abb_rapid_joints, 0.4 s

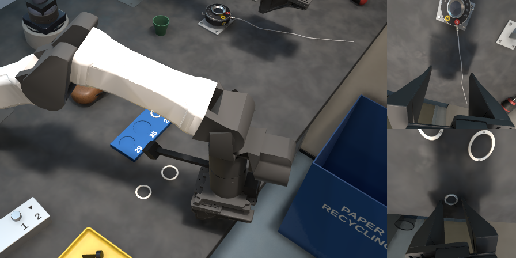R joints 14 55 48 70 90 -2, 520 -182 13, 12 4 -99, -28 96 0, 38. L joints 0 28 73 82 90 3, 399 296 109, -5 -1 -100, -4 100 0, 75. Camera 665 -558 747, -27 55 -79, 85 52 8
T_ROB_R: MoveAbsJ [14.4,55.2,47.5,70.3,89.6,-1.7], vmax, fine, tool0;
T_ROB_R: g_MoveTo 38.1;
T_ROB_L: MoveAbsJ [0.1,27.7,73.4,81.7,89.6,2.6], vmax, fine, tool0;
T_ROB_L: g_MoveTo 75.0;

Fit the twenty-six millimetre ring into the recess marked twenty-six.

T_ROB_R: MoveAbsJ [14.4,55.0,47.9,69.9,89.8,-1.7], vmax, fine, tool0;
T_ROB_R: g_MoveTo 23.8;
